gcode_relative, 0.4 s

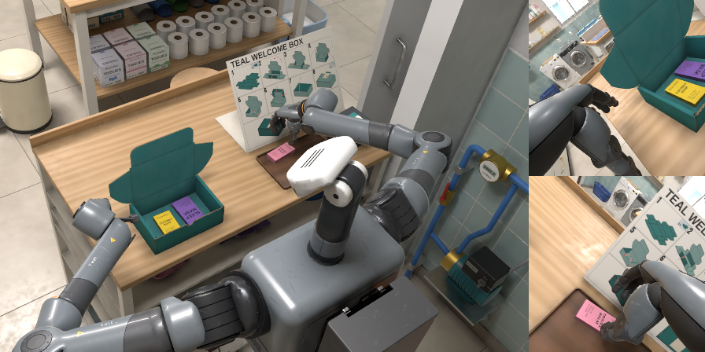R 640 -401 100, 1 0 -100, 99 12 1, 51, tips 17 13 124, 27 80 125, 6 80 124, -16 81 121. L 559 221 124, 1 -8 -100, -96 28 -3, 96, tips 17 13 122, 29 -106 124, 6 -107 125, -18 -107 121. Base. Camera -357 536 1357, 51 -45 -73, -57 -81 10

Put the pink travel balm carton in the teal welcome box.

T1 G91 G1 X-3.9 Y-0.2 Z-49.8 A-0.3 B-0.4 C0.5 S62.0
T1 M100 (thumb) 0.0 -2.4 0.0
T1 M100 (index) 0.1 3.3 0.0
T1 M100 (middle) 0.0 2.6 0.0
T1 M100 (ring) 0.0 2.5 0.0
